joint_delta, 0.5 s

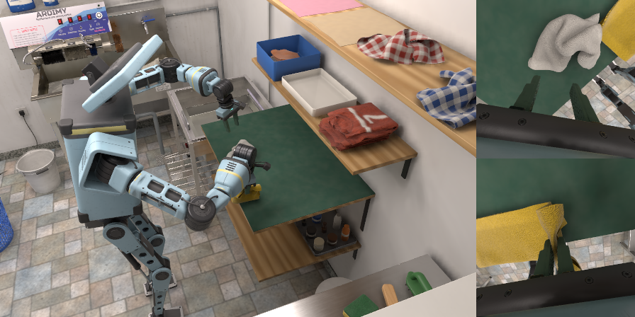R joints 68 39 -61 94 -110 95 47, 483 -222 954, 1 9 -100, -1 -100 -9, 8. L joints 99 27 -93 86 84 -83 -2, 534 132 1034, 14 -1 -99, -87 -48 -12, 49. Torso joints 512. Base. Camera 152 -1346 2092, 20 74 -64, 95 -30 -5

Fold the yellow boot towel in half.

R516473491498493524525498 L499500500500500501499500 B500500500
